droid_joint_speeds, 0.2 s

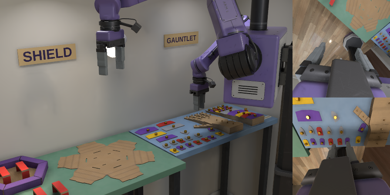R joints 121 65 33 135 -82 -72 106, 341 -250 159, -1 0 -100, -33 -94 0, 30. L joints 162 -16 -35 102 49 -86 -14, 445 382 467, 0 0 -100, 0 -100 0, 94. Torso joints 833. Base. Camera -135 1314 687, 42 -86 -28, -90 -44 -2

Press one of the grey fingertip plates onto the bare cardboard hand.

[-0.75, -0.38, 0.04, -0.45, -0.68, 0.62, 0.33, 0.68, 0.00, 0.00, 0.00, 0.00, 0.00, 0.00, 0.00, 0.00, 0.000, 0.000, 0.000, 0.00]
